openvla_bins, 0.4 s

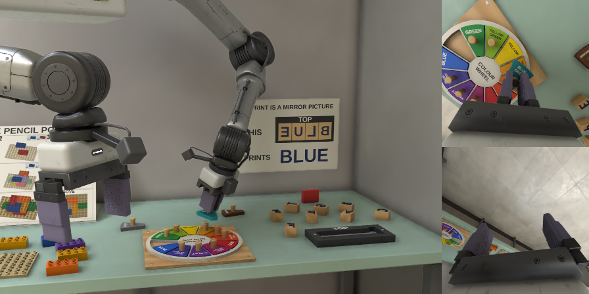R -168 90 607, 7 98 17, -50 18 -85, 94. L -28 145 1205, -30 88 37, 61 -12 78, 14. Base. Camera 413, -1 -99 -15

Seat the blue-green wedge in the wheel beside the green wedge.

128 128 128 128 128 128 255 113 130 117 128 72 119 1 128 128 128
